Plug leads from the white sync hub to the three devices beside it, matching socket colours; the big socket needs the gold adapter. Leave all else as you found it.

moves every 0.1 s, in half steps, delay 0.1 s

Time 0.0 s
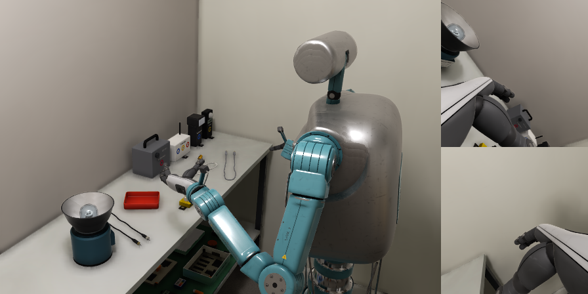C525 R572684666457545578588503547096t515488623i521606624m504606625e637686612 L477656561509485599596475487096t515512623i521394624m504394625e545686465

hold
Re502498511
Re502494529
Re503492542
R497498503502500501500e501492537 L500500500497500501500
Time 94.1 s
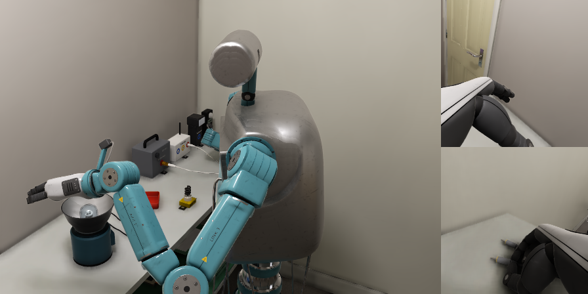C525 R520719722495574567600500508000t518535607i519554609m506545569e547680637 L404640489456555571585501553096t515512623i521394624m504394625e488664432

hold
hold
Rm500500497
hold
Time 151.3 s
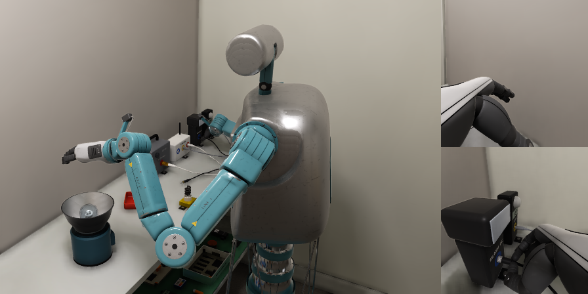C525 R487709738443577531548500588000t516536606i519555608m506545563e563682661 L410640539471555579594501534096t515512623i521394624m504394625e480664467

R501502498t501497500i500502500
Rt500497500i499502500
R503502499t500494501i499507500m500500502
Ri499509500m500499506
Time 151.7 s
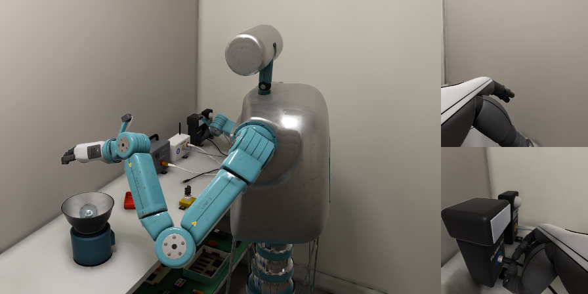C525 R487709737443576530548501588003t516533606i518558608m506545563e564682661 L410640539471555579594501534096t515512623i521394624m504394625e480664466

Rt501497500i499507500
Ri500503500m500500506
Rm500500506
R503490499m500500505
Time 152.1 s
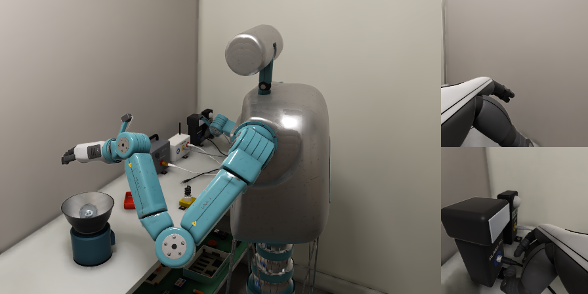C525 R488709737443576530548501588011t517529606i518565608m506544570e564682661 L410640539471555579594501534096t515512623i521394624m504394625e480664466

R506476496
R514456491
R525438484m500500501
R520440469500494500500e535488503
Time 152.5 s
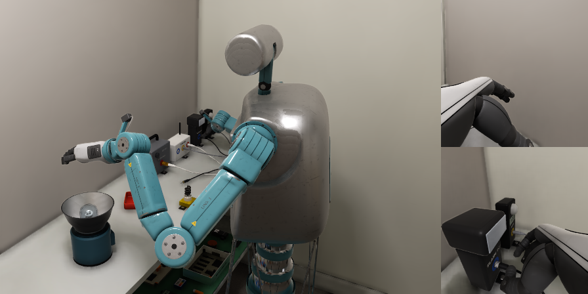C525 R490703736443576530548501588011t517529606i518565608m506544574e566681661 L410640539471555579594501534096t515512623i521394624m504394625e480664466

R498460450501482503500
R475482437500470504500
R457500428500464504500
R451508423500462504500e523498490
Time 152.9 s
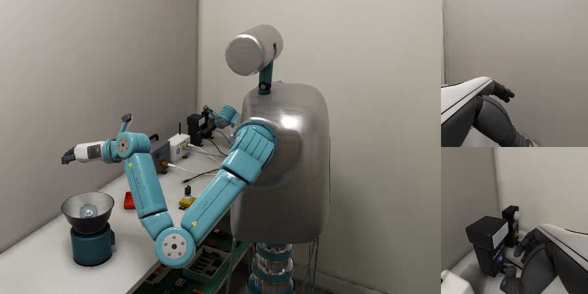C525 R488695725438575522534501594011t517529606i518565608m506544574e573680660 L410640539471555579594501534096t515512623i521394624m504394625e480664466

R451510421500462504500e522494493
R456508421500462504500e524494494
R463508419500462506500e524492492
R472510416500462504500e530488495
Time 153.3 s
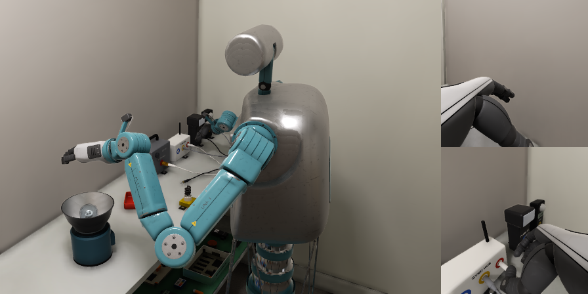C525 R478697707432573504507501600011t517529606i518565608m506544574e577679658 L410640539471555579594501534096t515512623i521394624m504394625e480664467

R478508412501462503500e530484499
R488506409500462500500
R496506404501460498500
R506506402501460498500
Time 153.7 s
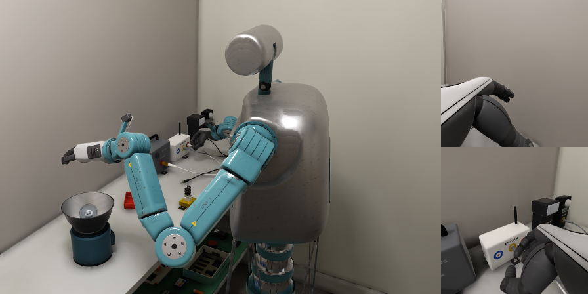C525 R475699687432572486479500598011t517529606i518565608m506544574e584676658 L410640539471555579594501534096t515512623i521394624m504394625e480664466

R513506400501462498500
R518506400499462497500e537466510
R516508403499462497500e531464519
R511520421499468497500
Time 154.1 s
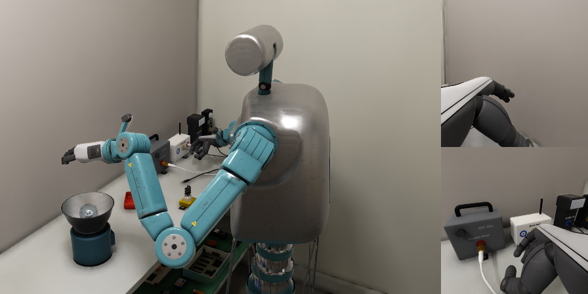C525 R479700665440574468453500588011t517529606i518565608m506544574e592671658 L410640539471555579594501534096t515512623i521394624m504394625e480664466

R505538444501480498500
R500548468501490498500
R497546486
R497534497
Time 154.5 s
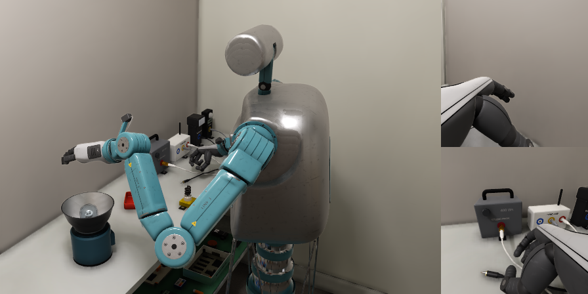C525 R480708654446575461442500581011t517529606i518565608m506544574e594670657 L410640539471555579594501534096t515512623i521394624m504394625e480664466

R498516499
hold
R500500500
hold
R496504499
R490510494
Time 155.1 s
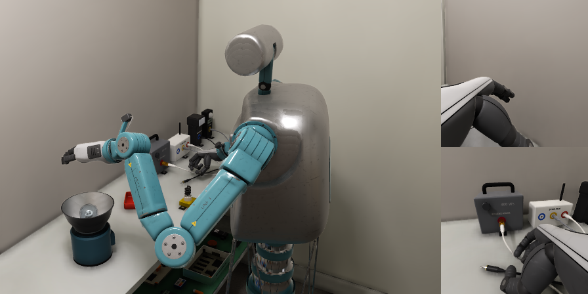C525 R480711654446575461441500581011t517529606i518565608m506544574e593671655 L410640539471555579594501534096t515512623i521394624m504394625e480664466

R481518488
R475524482499500502500
R476524484
R485520490
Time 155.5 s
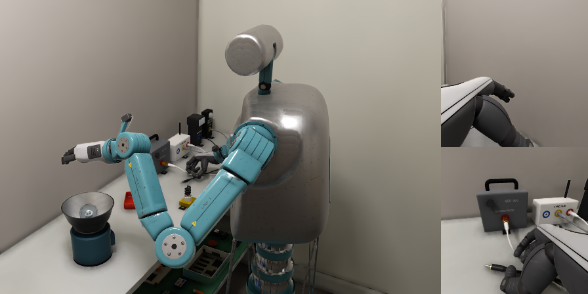C525 R476715651446574461442500581010t517529606i518565608m506544574e590675652 L410640539471555579594501534096t515512623i521394624m504394625e480664466

R491518495
R497518497
R499514497
R501510498
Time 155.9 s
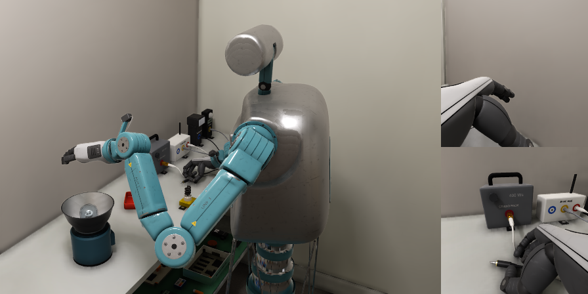C525 R474718650445574461442500581010t517529606i518565608m506544574e588678650 L410640539471555579594501534096t515512623i521394624m504394625e480664466

Ri499499500
hold
hold
Ri499500501
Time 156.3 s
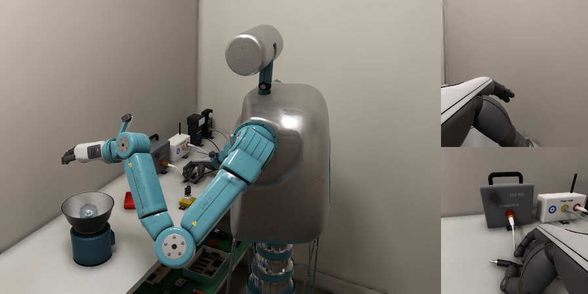C525 R473719650445574461441499581010t517529606i518565607m506544574e587678650 L410640539471555579594501534096t515512623i521394624m504394625e480664467

hold
R503502499
R503494499
R502494501499498497500
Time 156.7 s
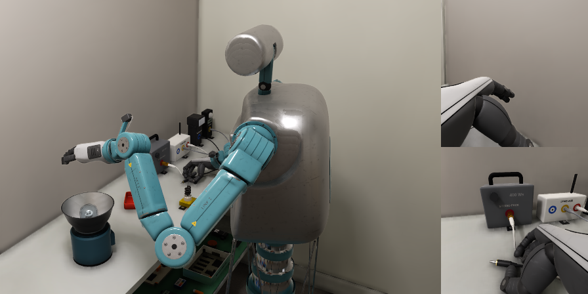C525 R474719650445574461441499581010t517529606i517565607m506544574e587678650 L410640539471555579594501534096t515512623i521394624m504394625e480664466

hold
R499504502500498500500
R498510499
R498512499
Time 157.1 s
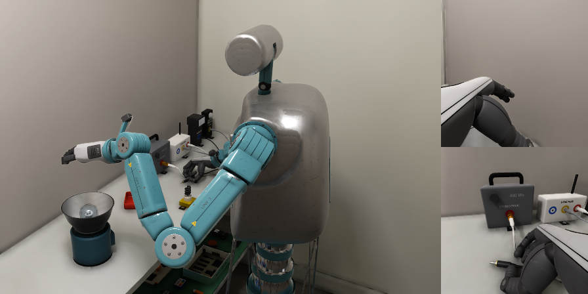C525 R474718650446574460441500580010t517529606i517565608m506544574e587678651 L410640539471555579594501534096t515512623i521394624m504394625e480664466

hold
Ri499500501
hold
hold
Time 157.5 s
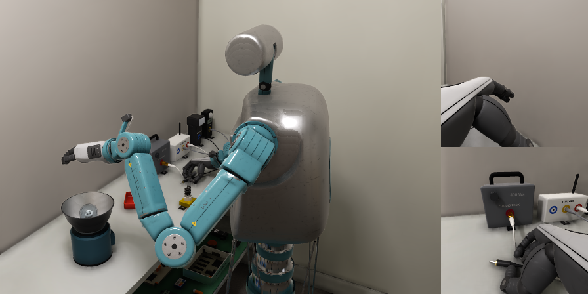C525 R473719650446574460440499580010t517529606i518564607m506544574e587678651 L410640539471555579594501534096t515512623i521394624m504394625e480664466

hold
R501506498t500505500i500496501
R501504498
Ri500498500
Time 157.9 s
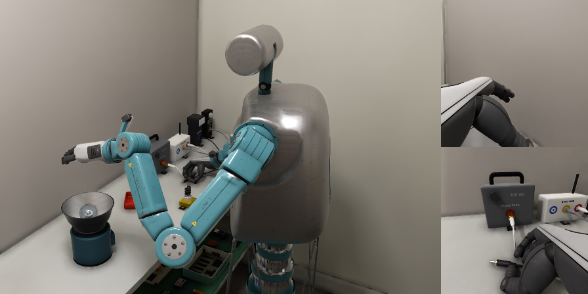C525 R473719650446574460440499580009t517530606i518564607m506544574e587678651 L410640539471555579594501534096t515512623i521394624m504394625e480664466

Ri500501500
Rt500502500
hold
Rt500502500
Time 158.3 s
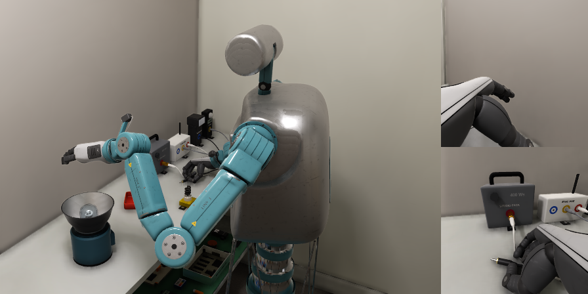C525 R473719650446574460440500580004t517534606i518563607m506544574e587678651 L410640539471555579594501534096t515512623i521394624m504394625e480664466

Rt500502500
hold
Rt500502500
hold
